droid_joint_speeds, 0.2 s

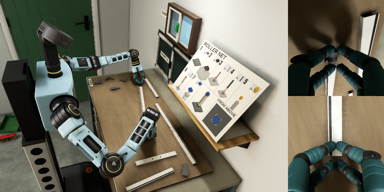R joints 40 49 -41 107 -107 88 -123, 477 -187 37, 8 31 -95, 97 -26 0, 0, tips 19 -7 130, 19 7 130, -19 7 130, -19 -7 130. L joints 58 37 -33 51 -114 89 -13, 622 346 41, 18 -32 -93, 95 -18 24, 3, tips 19 10 131, 19 -9 131, -19 -9 131, -19 9 131. Torso joints 656. Base. Camera 119 -957 937, 31 74 -60, 94 -35 6

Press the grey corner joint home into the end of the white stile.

[0.01, -0.11, 0.01, -0.04, -0.07, 0.04, 0.02, 0.97, 0.000, -0.010, 0.006, 0.000, 0.019, 0.007, 0.000, 0.018, 0.007, 0.000, -0.018, 0.007, -0.06, 0.00, 0.00, 0.12, 0.02, -0.01, 0.08, 0.98, 0.000, 0.000, 0.000, 0.000, 0.000, 0.000, 0.000, 0.000, 0.000, 0.000, 0.000, 0.000, 0.000, 0.000, 0.000, 0.00]
